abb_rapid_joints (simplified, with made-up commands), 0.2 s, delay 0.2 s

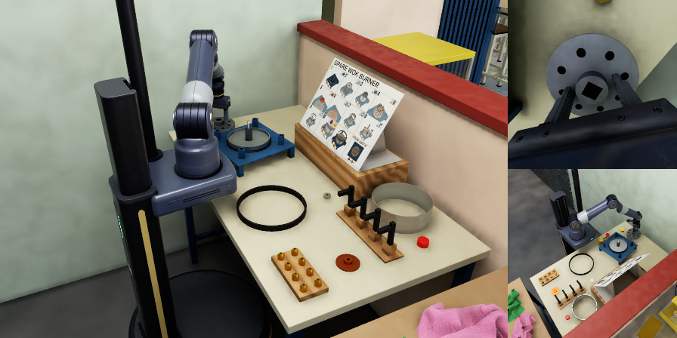R joints -60 71 52 -1 57 20, 358 519 48, 0 -1 -100, -65 76 -1, 65. Torso joints 583. Base. Camera -369 -1248 965, 39 76 -53, 88 -47 -2
MoveAbsJ [-60.3,71.2,52.4,-0.7,56.8,19.9], v10, fine, tool0;
g_MoveTo 64.5;
Set_torso [582.8];
Set_base [0.0,0.0,0.0];

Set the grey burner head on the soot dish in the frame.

MoveAbsJ [-60.3,71.2,52.6,-0.7,56.7,20.4], v10, fine, tool0;
g_MoveTo 24.5;
Set_base [0.1,0.0,0.0];
